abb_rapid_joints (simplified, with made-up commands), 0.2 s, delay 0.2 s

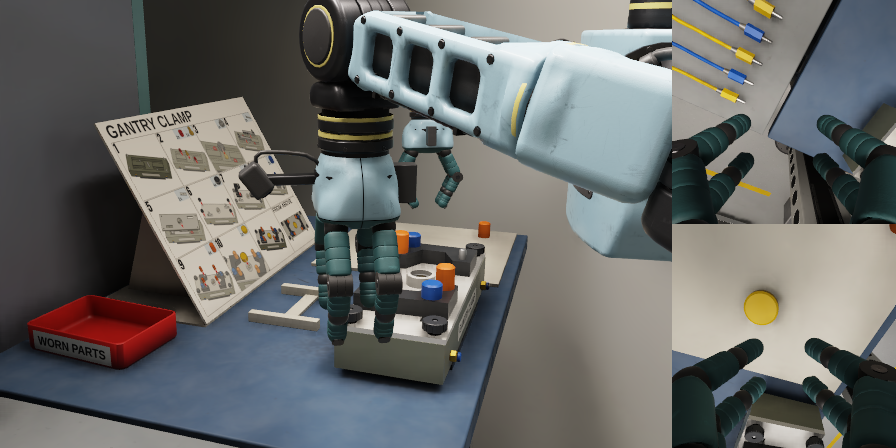R joints 91 91 -86 136 -82 91 32, 322 -297 103, -4 9 -100, -97 -23 1, 32, tips 19 -24 131, 19 24 131, -19 24 131, -19 -24 131. L joints 121 90 -106 135 -80 100 -25, 328 317 148, 0 0 -100, 34 -94 0, 52, tips 18 34 131, 19 -34 131, -19 -34 131, -19 34 131. Torso joints 681. Base. Camera 225 847 370, 21 -94 -26, -98 -22 0
T_ROB_R: MoveAbsJ [90.9,91.1,-86.5,136.0,-82.0,90.9,31.7], v10, fine, tool0;
T_ROB_R: g_MoveTo 32.1;
T_ROB_R: Set_thumb [18.8,-23.9,130.7];
T_ROB_R: Set_index [18.6,24.4,131.3];
T_ROB_R: Set_middle [-18.6,23.9,131.3];
T_ROB_R: Set_ring [-18.6,-23.9,131.0];
T_ROB_L: MoveAbsJ [120.5,90.3,-105.9,134.8,-79.7,100.2,-24.8], v10, fine, tool0;
T_ROB_L: g_MoveTo 52.1;
T_ROB_L: Set_thumb [18.4,33.9,131.1];
T_ROB_L: Set_index [18.6,-34.3,131.0];
T_ROB_L: Set_middle [-18.6,-34.2,131.1];
T_ROB_L: Set_ring [-18.6,33.8,130.8];
Set_torso [680.8];
Set_base [0.0,0.0,0.0];

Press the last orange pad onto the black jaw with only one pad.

T_ROB_R: MoveAbsJ [92.7,120.9,-92.4,139.3,-86.6,91.0,5.0], v600, fine, tool0;
T_ROB_R: g_MoveTo 32.2;
T_ROB_R: Set_thumb [18.8,-24.4,130.7];
T_ROB_R: Set_index [18.6,24.8,131.1];
T_ROB_R: Set_middle [-18.6,23.8,131.4];
T_ROB_R: Set_ring [-18.6,-24.2,131.0];
T_ROB_L: MoveAbsJ [120.4,90.2,-106.0,134.8,-79.9,100.1,-24.8], v10, fine, tool0;
T_ROB_L: g_MoveTo 52.2;
T_ROB_L: Set_thumb [18.4,34.1,131.1];
T_ROB_L: Set_index [18.6,-34.1,131.0];
T_ROB_L: Set_ring [-18.6,34.8,130.8];
Set_base [0.1,0.0,0.0];
